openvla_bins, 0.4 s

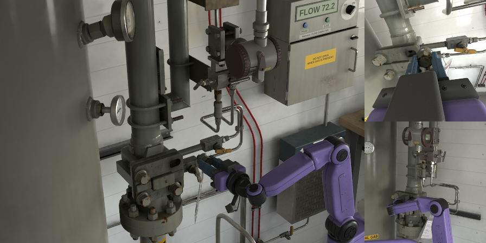R 76 125 1827, -59 -35 73, 81 -29 51, 30. Camera 2285, -3 -89 -46

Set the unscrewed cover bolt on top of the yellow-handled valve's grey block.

172 98 160 127 111 119 1
